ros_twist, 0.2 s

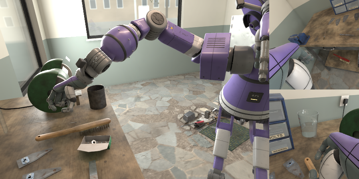R 587 -628 1021, 54 3 -84, 8 -100 1, 14, tips 17 26 107, 17 67 108, 6 44 74, -10 41 66. L 414 -70 1165, 0 0 -100, -100 0 0, 96, tips 15 12 123, 21 -106 124, 4 -106 125, -13 -107 122. Camera 907 -164 1291, -82 -43 -37, -45 89 -6

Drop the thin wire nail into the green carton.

right_twist: {linear: {x: -0.064, y: -0.039, z: -0.089}, angular: {x: 0.26, y: 0.25, z: -1.16}}
right_gripper: {position: 0.015}
right_thumb: {thumb_x: 0.000, thumb_y: 0.000, thumb_z: 0.000}
right_index: {index_x: 0.000, index_y: 0.000, index_z: 0.000}
right_middle: {middle_x: 0.000, middle_y: 0.000, middle_z: 0.000}
right_ring: {ring_x: 0.000, ring_y: 0.000, ring_z: 0.000}
left_twist: {linear: {x: 0.000, y: 0.000, z: 0.000}, angular: {x: 0.00, y: 0.00, z: 0.00}}
left_gripper: {position: 0.096}
left_thumb: {thumb_x: 0.000, thumb_y: 0.000, thumb_z: 0.000}
left_index: {index_x: 0.000, index_y: 0.000, index_z: 0.000}
left_middle: {middle_x: 0.000, middle_y: 0.000, middle_z: 0.000}
left_ring: {ring_x: 0.000, ring_y: 0.000, ring_z: 0.000}
